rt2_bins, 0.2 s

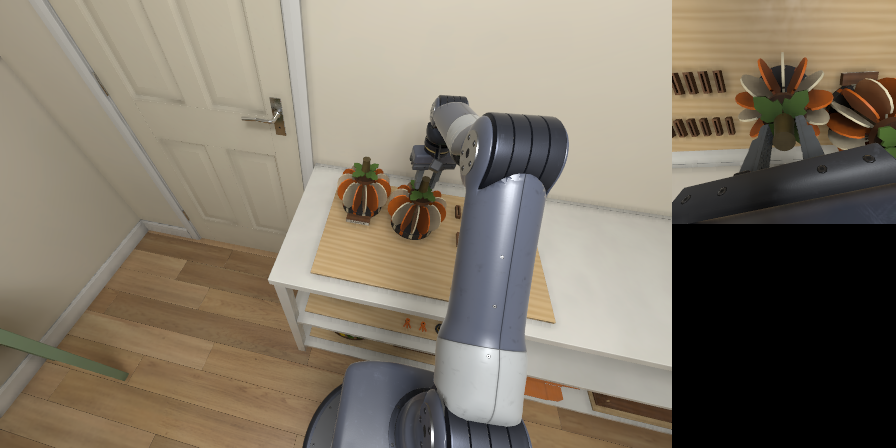R 652 53 1013, 1 0 -100, -24 97 0, 33. Base. Camera 15 171 1588, 60 14 -79, 22 -97 0

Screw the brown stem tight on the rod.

0 128 127 128 128 128 210 179 128 128 128
